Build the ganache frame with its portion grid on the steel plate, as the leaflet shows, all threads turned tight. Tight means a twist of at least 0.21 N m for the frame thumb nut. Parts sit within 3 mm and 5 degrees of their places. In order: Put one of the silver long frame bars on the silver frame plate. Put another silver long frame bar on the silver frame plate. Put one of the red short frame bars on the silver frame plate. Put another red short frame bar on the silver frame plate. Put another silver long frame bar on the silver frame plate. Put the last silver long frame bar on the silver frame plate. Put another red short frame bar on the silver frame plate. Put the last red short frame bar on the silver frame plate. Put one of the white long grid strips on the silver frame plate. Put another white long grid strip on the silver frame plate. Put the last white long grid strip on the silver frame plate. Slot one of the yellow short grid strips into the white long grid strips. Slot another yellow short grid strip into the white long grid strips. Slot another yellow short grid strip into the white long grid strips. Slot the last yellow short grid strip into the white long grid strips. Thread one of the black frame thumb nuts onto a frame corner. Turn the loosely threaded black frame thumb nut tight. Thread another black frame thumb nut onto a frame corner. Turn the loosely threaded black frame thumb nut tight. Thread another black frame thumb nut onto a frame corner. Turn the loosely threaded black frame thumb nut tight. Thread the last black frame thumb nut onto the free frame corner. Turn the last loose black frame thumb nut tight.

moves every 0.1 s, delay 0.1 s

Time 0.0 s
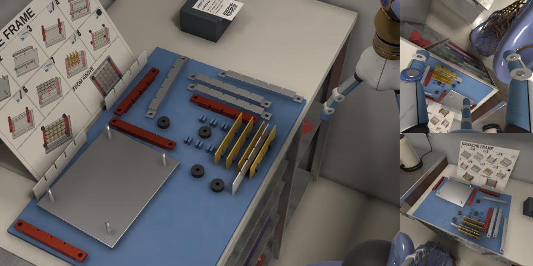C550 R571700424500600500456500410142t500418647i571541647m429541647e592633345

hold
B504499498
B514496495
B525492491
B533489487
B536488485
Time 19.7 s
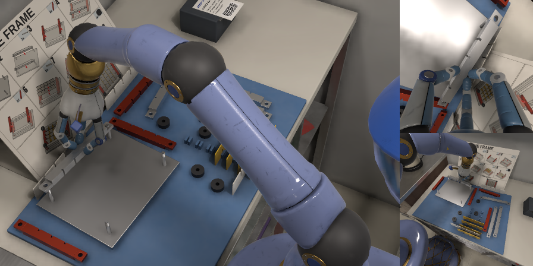C550 R430754450479596479414492551015t500478646i509508644m490508644e495663410

R499492498505499500500
R499495498503499500500
Rm502487495
hold
R499498499t500518493i490492492m512492491
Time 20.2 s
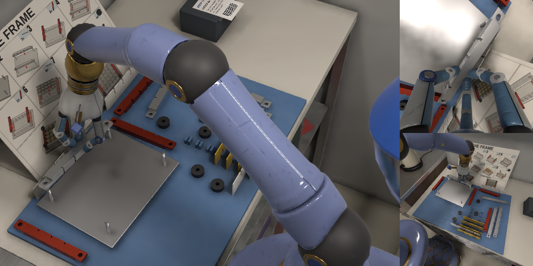C550 R430752450479596483414490549015t500478646i509508644m489507644e496660408

R499498499501500500500
R499499498504500499500
R499500497506500499500i493489493m507490494
R498501497505500499500
R499501498
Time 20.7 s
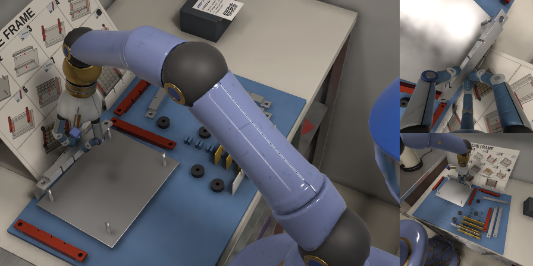C550 R430753450480598490413488548013t500480646i506510642m493509642e495658405

R498500498
R498500497t500516492i495488494m507489494
R500500497
R502500498
R501500500
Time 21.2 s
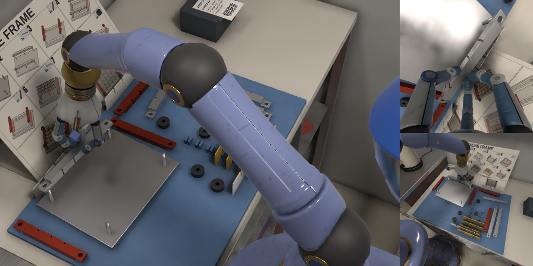C550 R430753450481598490413488548013t500480646i506510642m493509642e495658404

R500500502
R497501502
R496501501i495487494m506488494
R498502499
R501502498
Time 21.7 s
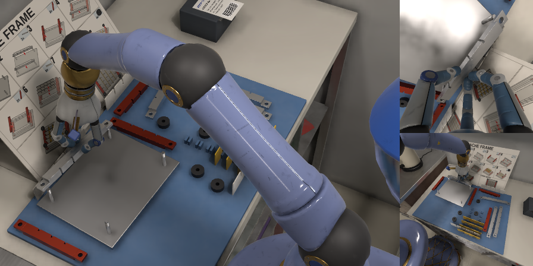C550 R429754450481598490413488548012t500479646i506510642m493508642e494659405

R501502498t500517492i497486494
hold
hold
hold
R500499499
R501498499501500502500
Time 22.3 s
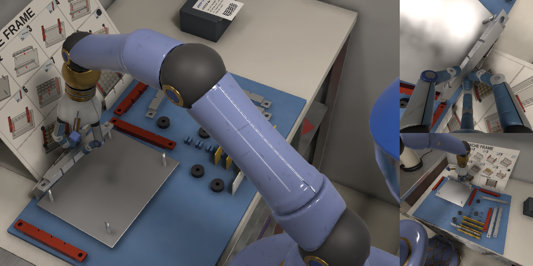C550 R430754450481598490413488549012t500479646i506510642m493508642e495659405

R501497499501500503500
R502497499502499504500i498486495m505488494
R502497498502498504500
R503498498503497504500
R502498498502497503500
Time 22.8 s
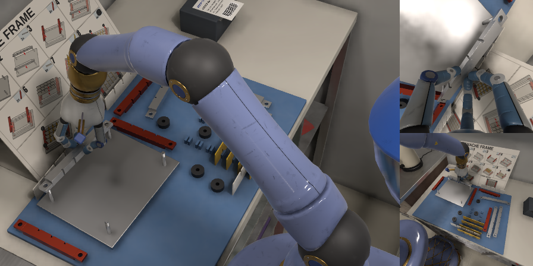C550 R430753450474596493413480546012t500479646i506510643m493508642e498655404

R502499498502498502500
R501499499501499502500
hold
hold
Ri499486495m504488494
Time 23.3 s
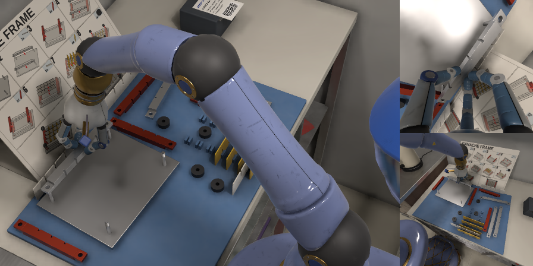C550 R431753449472596495413477544012t500479646i506509643m493508642e499654403

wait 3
R500500500500501499500
R500501500
R500502500501500499500i500486496m503488495
R500502500
R500502500
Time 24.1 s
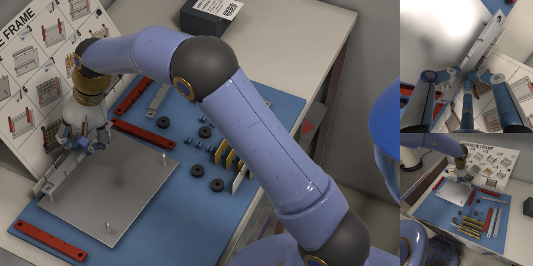C550 R431754449473596495413478544012t500479646i507509643m493508642e498654403

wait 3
Rt500518491i500485496m502487495
hold
R501500500499500500500
R501501500497501501500
R500502500
